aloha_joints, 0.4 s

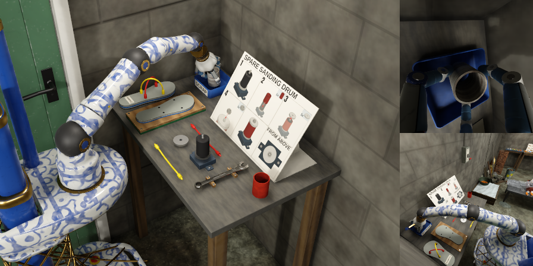R joints -23 62 -4 46 4 41 58, 772 271 55, 48 17 -86, 71 -64 27, 52, tips 0 -35 146, 29 16 146, -31 17 147. Torso joints 492. Base. Camera -240 -1244 1248, 41 65 -64, 85 -53 0
[-0.399, 1.086, -0.077, 0.800, 0.064, 0.723, 1.014, 0.37, 0.000, -0.035, 0.146, 0.029, 0.016, 0.146, -0.031, 0.017, 0.147, 0.492, 0.000, 0.000, 0.000]

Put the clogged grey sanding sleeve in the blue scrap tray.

[-0.399, 1.086, -0.077, 0.800, 0.064, 0.723, 1.014, 0.41, 0.000, -0.038, 0.146, 0.031, 0.018, 0.146, -0.033, 0.019, 0.147, 0.492, 0.000, 0.000, 0.000]
